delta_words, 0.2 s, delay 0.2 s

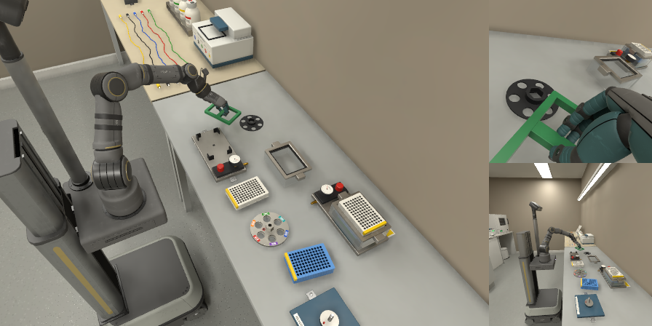R -77 894 1078, 17 95 26, 82 0 -57, 11, tips 13 26 104, 18 49 105, 4 49 106. Base. Camera 1820, 1 75 66, 100 -1 0

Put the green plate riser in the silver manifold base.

R left 2 near 73 tipnear 1 cw 26 close 11t501520492i499487495m500492497
